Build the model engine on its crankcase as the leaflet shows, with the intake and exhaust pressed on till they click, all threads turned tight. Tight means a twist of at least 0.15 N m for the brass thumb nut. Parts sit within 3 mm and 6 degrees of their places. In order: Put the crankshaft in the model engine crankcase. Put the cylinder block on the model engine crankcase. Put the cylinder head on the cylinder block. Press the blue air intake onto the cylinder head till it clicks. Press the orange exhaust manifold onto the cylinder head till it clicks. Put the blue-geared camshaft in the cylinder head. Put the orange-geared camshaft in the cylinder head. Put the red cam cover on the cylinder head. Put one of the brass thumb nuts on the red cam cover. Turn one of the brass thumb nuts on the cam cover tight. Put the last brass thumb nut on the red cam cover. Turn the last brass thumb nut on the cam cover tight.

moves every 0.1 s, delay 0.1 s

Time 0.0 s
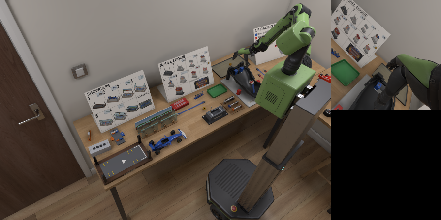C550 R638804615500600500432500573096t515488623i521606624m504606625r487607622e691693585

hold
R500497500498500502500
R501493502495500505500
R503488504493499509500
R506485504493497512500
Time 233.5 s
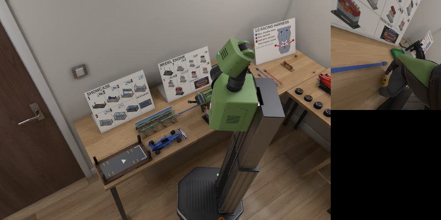C550 R573857551517598495531500595027t515518625i515577625m506543575r490540566e619770534

Rt500505500i500496500
Rt500506500i500495500
hold
Rt500505500i500495500
Rt500505500i500495500
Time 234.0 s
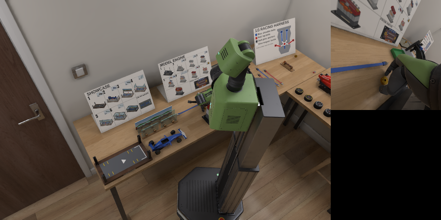C550 R573857551517598495531500595020t515523625i515572625m506543574r490540566e619770534

hold
Rt500505500i500495500
Rt500505500i500495500
Rt500505500i500495500
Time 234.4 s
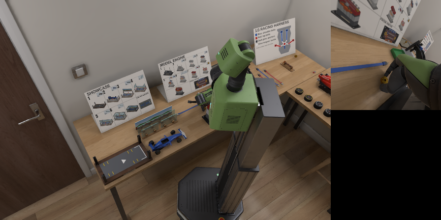C550 R573857551517598495531500595012t515528625i515567625m506543574r490540566e619770534

Rt500500499i500495500
Rt500505498i500495498m500501499
Rt500511497i501490497m500500497r500500497
Rt501517496i502487496
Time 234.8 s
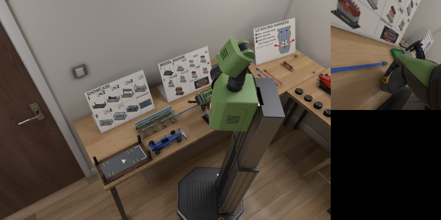C550 R573857551517598495531500595010t515529624i515564626m506543574r490540566e619770534

Rm500500497r500500497
Rm500500497r500500497
Rt501513496i502486496m500500497r500500497
Rm500500497r500500497
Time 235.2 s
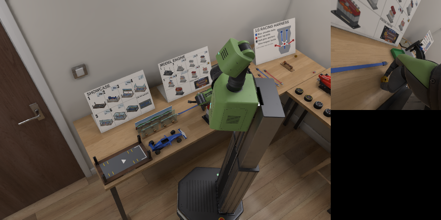C550 R573857551517598495531500595008t515532624i515565626m506544570r490540562e619770534

hold
Rm500500497r500501497
R500495500
R501488501502500502500m500500497r500501498
R497482503502497502500
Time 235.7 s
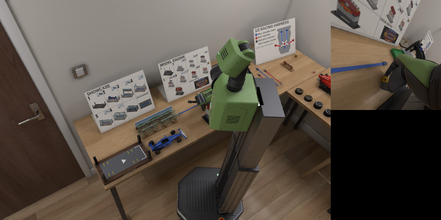C550 R573856551517598495530499595008t515532624i515565625m506544566r490541558e620770534

R489479506501490501500m500501498r500501499
R480478510500482499500
R472480513499476497500
R468482514499473495500
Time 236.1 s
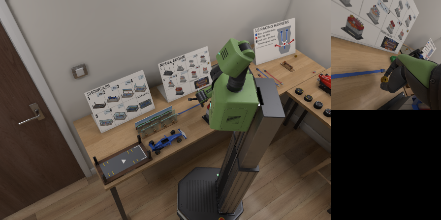C550 R568848554516599500516498599008t515532624i515565625m506544564r490542557e619763542

R467483513500471494500
R468483512501471493500
R468482511502472492500
R468482511503472492500
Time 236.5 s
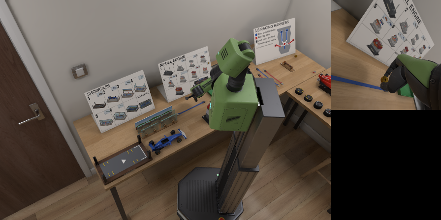C550 R554840560523597508474499596008t515532624i515565625m506545564r490542556e612756551

R469482511504472492500
R470482510504472492500
R470481508505472491500
R470480507507473491500
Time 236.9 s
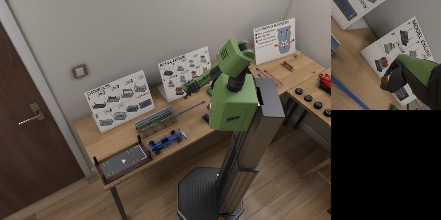C550 R541832565529593524436500577008t515532624i515565625m506545564r490542556e604750559

R470480507508473491500
R471480507508473491500
R471479506509474491500
R471478504510474491500
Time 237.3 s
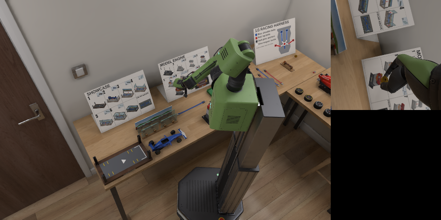C550 R528824569527585546411504545008t515532624i515565625m506545564r490542556e596744564

R471478503511474491500
R472478502511475491500
R474478501511476492500
R480483501509482494500
